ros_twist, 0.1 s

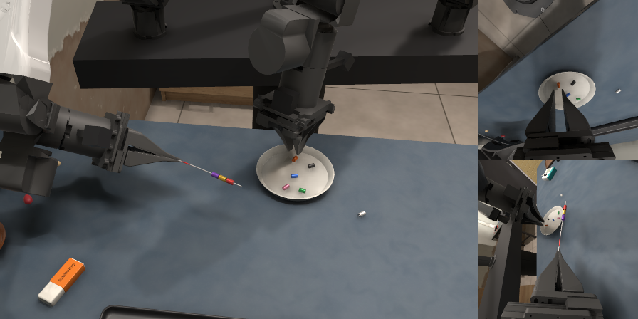R 442 -228 71, -15 86 -49, 64 -29 -71, 0. L 381 -44 35, 23 -18 -96, 60 80 0, 13. Camera 913 -154 525, -72 3 -70, 3 100 1

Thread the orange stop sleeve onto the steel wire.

right_twist: {linear: {x: 0.000, y: 0.000, z: 0.000}, angular: {x: 0.00, y: 0.00, z: 0.00}}
right_gripper: {position: 0.000}
left_twist: {linear: {x: 0.000, y: 0.000, z: 0.000}, angular: {x: 0.00, y: 0.00, z: 0.00}}
left_gripper: {position: 0.013}
